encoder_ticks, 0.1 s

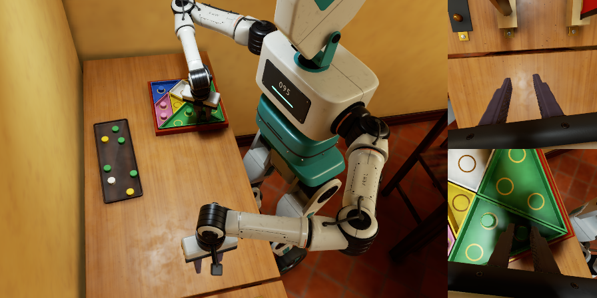R joints 86 67 -107 139 -98 92 32, 231 -292 42, -22 -19 -96, -66 75 0, 30. L joints 96 40 -100 81 -84 85 -64, 540 250 118, 0 0 -100, 97 -24 0, 40. Torso joints 371. Base. Camera 763 540 1096, -38 -49 -79, -84 53 8
3022,2806,831,3627,934,3096,2416,30,3144,2507,913,2970,1087,3018,1322,40,371,0,0,2048

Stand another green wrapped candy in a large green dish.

3031,2809,839,3631,946,3104,2416,38,3144,2508,913,2971,1087,3018,1322,40,371,0,0,2048
